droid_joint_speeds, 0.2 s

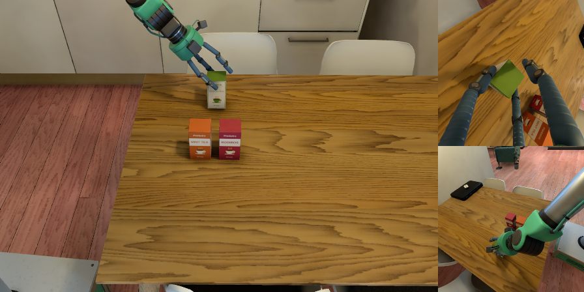R joints -55 35 37 68 109 -30 19, 676 670 876, 63 7 -77, 77 9 64, 71. Torso joints 154. Camera 775 -425 1640, -6 70 -71, 100 9 1

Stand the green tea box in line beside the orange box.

[-0.10, -0.33, 0.09, 0.24, 0.03, -0.06, 0.05, 0.46, -0.016]
